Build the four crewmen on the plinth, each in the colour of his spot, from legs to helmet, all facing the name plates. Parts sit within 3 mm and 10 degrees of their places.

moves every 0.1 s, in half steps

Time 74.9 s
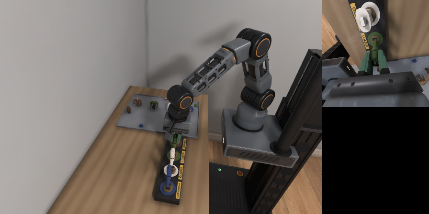C536 R517642388499600500402499520017e584558427

hold
R500502500
hold
hold
R500502500500500500516
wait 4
R500500500
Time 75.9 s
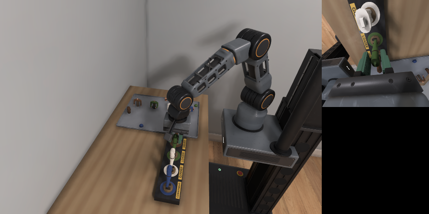C536 R517642388499600500402499520032e584558427

hold
hold
R500490500
R500470500
R498454502500498500500
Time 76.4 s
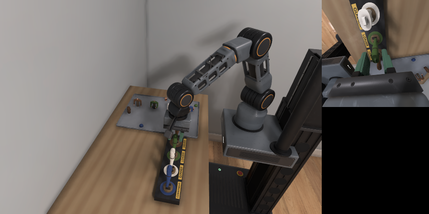C536 R517638388499600500402499520033e585557427

R494446506
R483454525502494500500
R466468549504488500500
R448486572504484498500
R437502588504482498500
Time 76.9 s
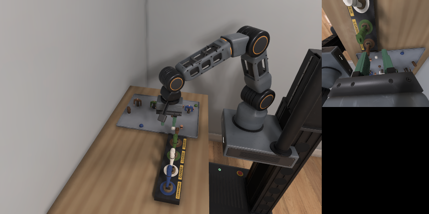C536 R508629400499600503400499510033e584556431

R431512594504482500500
R433518594506484500500
R433524594506486500500
R431528596504486502500
R433530594504486502500
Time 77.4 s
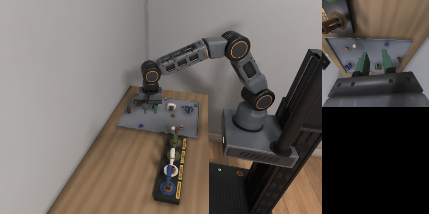C536 R489635427499600507400500495033e571563437

R433532592504486502500
R433534590504486502500
R435538592504486502500
R435540592504486502500
R435542590506486502500
